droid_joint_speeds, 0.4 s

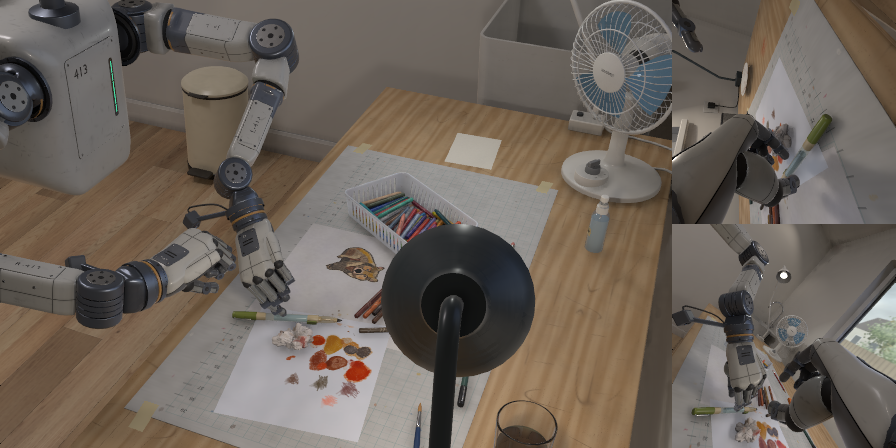R joints 30 71 -38 91 -27 58 87, 435 -199 170, 25 61 -75, 20 73 66, 16, tips 15 25 125, 15 68 125, 6 44 74, -10 40 66, -21 39 59. L joints 90 10 -124 98 23 -42 49, 474 -68 32, 52 17 -84, -31 95 0, 12, tips 15 -28 124, 15 -65 125, 7 -44 75, -10 -40 66, -22 -39 60. Torso joints 511. Camera 960 -1075 925, -30 78 -55, 93 38 2

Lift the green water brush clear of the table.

[-0.01, 0.00, 0.00, -0.05, 0.02, 0.04, -0.03, 0.84, 0.000, 0.000, 0.000, 0.000, 0.000, 0.000, 0.000, 0.000, 0.000, 0.000, 0.000, 0.000, 0.000, 0.000, 0.000, -0.11, 0.02, 0.05, -0.05, -0.05, -0.01, -0.05, 0.87, 0.000, 0.000, 0.000, 0.000, 0.000, 0.000, 0.000, 0.000, 0.000, 0.000, 0.000, 0.000, 0.000, 0.000, 0.000, 0.003]
